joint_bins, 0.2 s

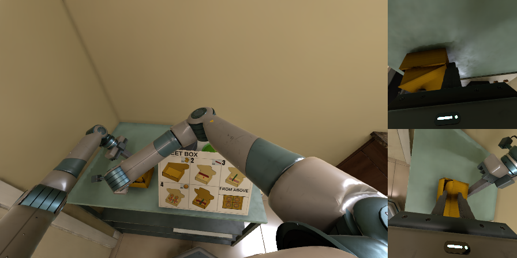R joints 75 -4 -110 95 -144 77 43, 576 168 95, 55 13 -82, 80 -36 48, 33. L joints 52 18 -46 51 77 -90 -95, 684 136 42, -22 -48 -85, 91 -41 0, 0. Torso joints 805. Base. Camera 135 -24 755, 68 -23 -69, -32 -95 0

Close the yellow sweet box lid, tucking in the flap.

128 131 132 126 136 122 123 64 128 128 128 128 128 128 128 0 128 128 128 128
